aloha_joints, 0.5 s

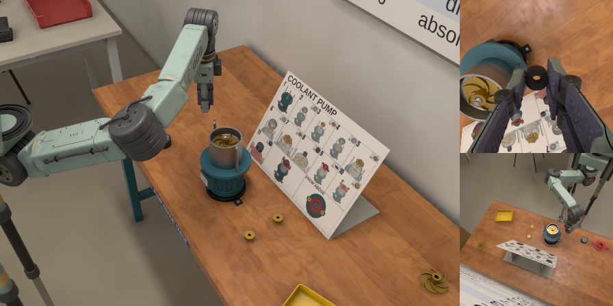R joints 42 112 -79 91 -68 100 -105, 733 67 1000, -1 -1 -100, 38 93 -1, 24. Torso joints 613. Base. Camera 390 -959 1809, 28 68 -68, 93 -38 0
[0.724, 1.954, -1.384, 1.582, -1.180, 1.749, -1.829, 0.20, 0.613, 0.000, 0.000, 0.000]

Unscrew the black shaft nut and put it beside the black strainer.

[0.566, 1.915, -1.522, 1.676, -1.221, 1.584, -0.876, 0.13, 0.613, 0.000, 0.000, 0.000]
